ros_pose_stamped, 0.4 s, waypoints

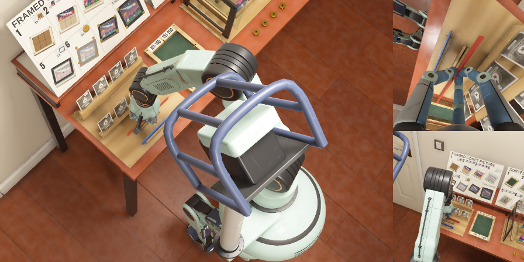R 365 152 62, 1 0 -100, 99 14 1, 0, tips 0 -10 146, 5 4 146, -6 4 146. Base. Camera -124 543 1675, 20 -29 -94, -63 -77 10
pose: {position: {x: 0.3651, y: 0.1518, z: 0.0624}, orientation: {x: 0.658, y: 0.753, z: 0.002, w: 0.003}}
gripper: {position: 0.0000}
thumb: {thumb_x: 0.0000, thumb_y: -0.0098, thumb_z: 0.1464}
index: {index_x: 0.0053, index_y: 0.0039, index_z: 0.1459}
middle: {middle_x: -0.0058, middle_y: 0.0039, middle_z: 0.1458}
base: {forward: 0.0000, left: 0.0000, turn_left: 0.000}

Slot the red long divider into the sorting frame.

pose: {position: {x: 0.3876, y: 0.0717, z: 0.1181}, orientation: {x: 0.798, y: 0.602, z: 0.001, w: -0.010}}
gripper: {position: 0.0059}
thumb: {thumb_x: 0.0000, thumb_y: 0.0053, thumb_z: 0.1380}
index: {index_x: -0.0119, index_y: -0.0067, index_z: 0.1327}
middle: {middle_x: 0.0114, middle_y: -0.0066, middle_z: 0.1327}
base: {forward: 0.0000, left: 0.0002, turn_left: 0.000}
